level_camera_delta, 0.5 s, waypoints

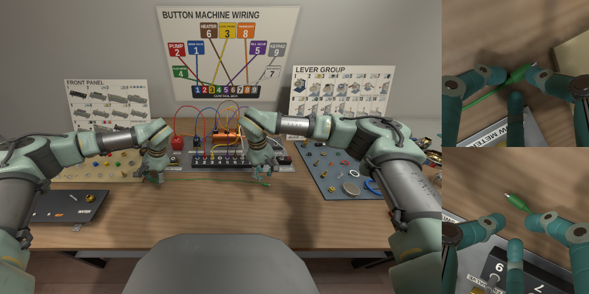R 164 484 374, 28 96 -5, -94 29 16, 23, tips 0 -20 147, 17 10 146, -17 10 147. L -267 526 384, -29 96 -3, -95 -29 -12, 23, tips 0 20 146, 17 -9 146, -17 -10 146. Base. Head 0 42. Camera 549, 0 68 73, 100 0 0

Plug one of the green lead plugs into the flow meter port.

R500500500500500500501i500500500m500500500 L490508499500500500499t500499499i500500500m500500500 B500500500 E500500
